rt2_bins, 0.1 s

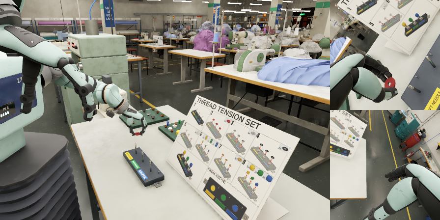R 467 -310 1225, 0 0 -100, 100 0 0, 81, tips 13 -10 103, 18 89 104, 3 90 105. L 422 221 910, 3 1 -100, -93 -37 -3, 20, tips 13 -22 104, 20 -54 105, 6 -55 106. Base. Camera 664 -575 1336, -14 92 -37, 99 15 -1

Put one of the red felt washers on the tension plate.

0 128 128 128 128 128 128 0 128 128 128 128 128 128 128 128 128 127 123 126 128 128 128 239 128 128 128 128 128 128 128 128 128 128 128 128
